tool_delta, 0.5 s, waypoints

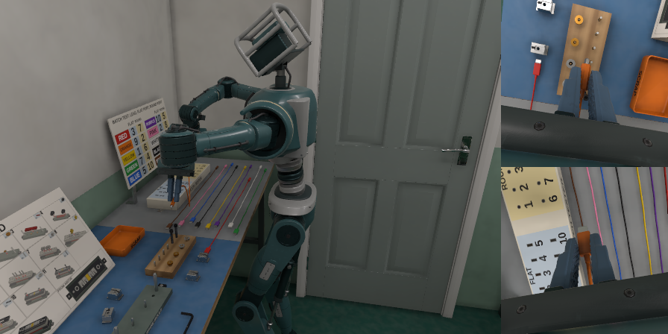R -237 506 1517, 7 93 37, 98 0 -20, 15. L -249 505 1049, -8 93 -36, -98 0 21, 10. Base. Camera 711, 0 36 93, 100 0 0

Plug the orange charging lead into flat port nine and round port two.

R500500500500500500485 L500500500500500500490 B506445499
